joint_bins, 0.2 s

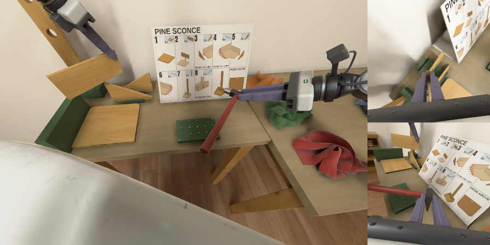R joints 68 48 -62 97 -66 53 -43, 531 -54 137, 19 85 -50, 98 -22 0, 20. L joints 105 77 -78 92 93 -91 0, 506 453 207, 42 -9 -90, -29 -96 -3, 10. Torso joints 294. Base. Head 20 52. Camera 141 26 416, 58 21 -79, 34 -94 0

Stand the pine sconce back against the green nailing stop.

128 128 128 128 128 128 128 0 128 147 130 149 113 123 172 0 128 128 128 128 128 128
